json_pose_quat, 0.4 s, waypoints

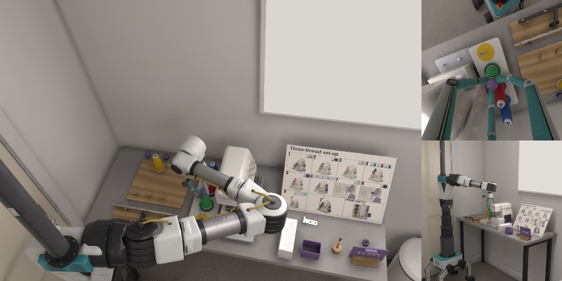R 424 -310 924, 2 -3 -100, 87 50 0, 21, tips 0 -15 199, 14 9 199, -17 9 199. Base. Camera -418 -512 2281, 63 11 -77, 6 -99 -9
{"arm": {"position": [0.424, -0.310, 0.924], "rotation": [0.013, 0.499, 0.866, -0.007], "gripper": 0.021, "thumb": [0.000, -0.015, 0.199], "index": [0.014, 0.009, 0.199], "middle": [-0.017, 0.009, 0.199]}, "base": [0.000, 0.000, 0.000]}

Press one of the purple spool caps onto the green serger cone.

{"arm": {"position": [0.424, -0.310, 0.915], "gripper": 0.006, "thumb": [-0.001, -0.009, 0.197], "index": [0.002, 0.008, 0.195], "middle": [0.001, 0.001, 0.192]}, "base": [0.000, 0.001, 0.000]}
